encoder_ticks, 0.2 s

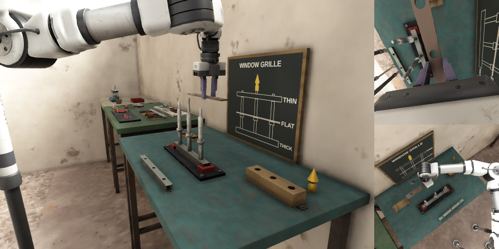R joints 38 98 -88 95 -80 87 -32, 768 115 233, 1 9 -100, 100 -1 1, 30. Torso joints 671. Base. Camera 340 -611 323, 41 88 -23, 90 -43 -2
2477,3163,1047,3130,1143,3035,1683,30,671,0,0,2048

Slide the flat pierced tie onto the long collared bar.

2530,3185,1079,3146,1173,3063,1655,1,671,0,0,2048
